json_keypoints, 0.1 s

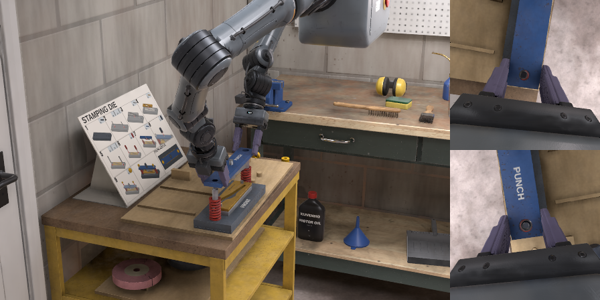R 291 -49 995, -1 53 -85, 100 3 1, 50. L 283 195 995, 2 -55 -84, -100 -3 0, 50. Base. Camera -415 1792 1710, 36 -87 -34, -92 -38 -1
{"right": {"points": [292.3, -112.8, 1096.9, 255.9, -49.9, 995.2, 325.8, -47.7, 995.5]}, "left": {"points": [281.0, 260.6, 1095.2, 248.1, 194.0, 994.8, 318.0, 196.2, 994.7]}, "base": [0.0, 0.0, 0.000]}

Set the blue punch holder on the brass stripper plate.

{"right": {"points": [292.6, -113.6, 1093.5, 261.7, -49.3, 992.4, 321.6, -47.6, 992.9]}, "left": {"points": [282.1, 260.4, 1092.6, 253.5, 194.6, 991.9, 313.4, 196.1, 991.7]}, "base": [-0.1, 0.0, 0.000]}
